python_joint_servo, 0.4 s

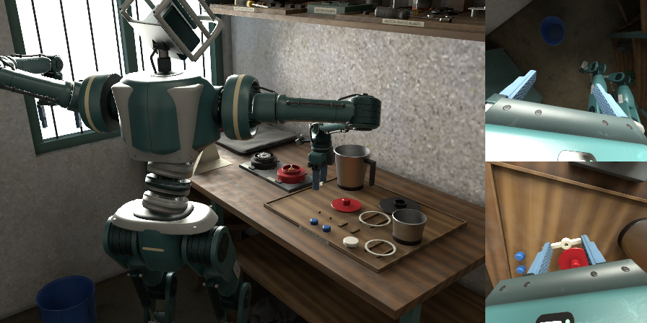R joints 65 91 -90 120 -102 68 -43, 307 -410 82, 0 1 -100, 96 -27 -1, 57. L joints 56 131 -56 129 111 -82 13, 195 475 285, -1 0 -100, 17 -99 0, 110. Torso joints 397. Base. Camera -1211 -536 779, 90 23 -38, 24 -97 -3
right.servo_j([1.133, 1.590, -1.573, 2.099, -1.789, 1.191, -0.746])
right.gripper.move(0.057)
left.servo_j([0.978, 2.285, -0.972, 2.256, 1.938, -1.438, 0.232])
left.gripper.move(0.110)
torso.move(0.397)
base.move(0.000, 0.000, 0.000)

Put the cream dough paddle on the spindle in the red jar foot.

right.servo_j([1.240, 1.287, -1.572, 1.943, -1.774, 1.302, -0.881])
right.gripper.move(0.047)
left.servo_j([0.978, 2.284, -0.977, 2.257, 1.935, -1.434, 0.232])
torso.move(0.398)
